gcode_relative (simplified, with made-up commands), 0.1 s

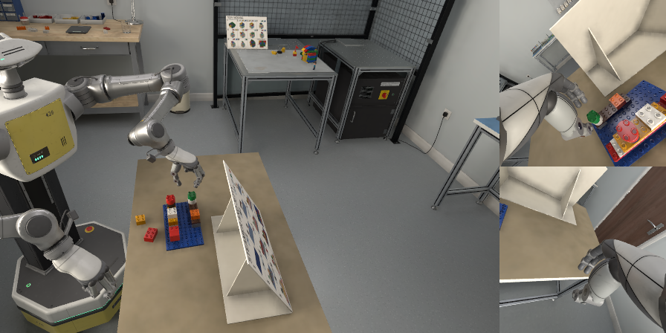R 638 -340 104, 0 0 -100, 100 1 0, 43, tips 14 21 134, 25 80 135, 7 81 135, -11 43 71. L 644 108 131, 0 0 -100, -88 -47 0, 43, tips 14 -21 134, 25 -80 135, 7 -80 135, -11 -45 69. Base. Camera 1134 -664 884, -25 76 -59, 93 36 7

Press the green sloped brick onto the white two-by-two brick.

T1 G91 G1 X0.0 Y0.0 Z0.0 A0.0 B0.0 C0.0 S43.0
T2 G91 G1 X7.1 Y20.6 Z-4.5 A-0.1 B0.0 C2.1 S42.8
